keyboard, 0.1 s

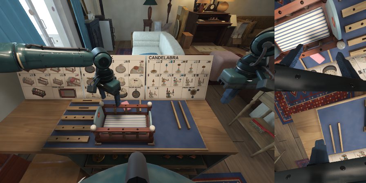R 332 294 286, 0 100 0, -100 0 2, 0. L -127 372 362, -1 100 0, -84 0 55, 82. Base. Head 0 41. Camera 560, 0 66 75, 100 0 0

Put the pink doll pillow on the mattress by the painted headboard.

L> d7 f6 w14 e4 z10
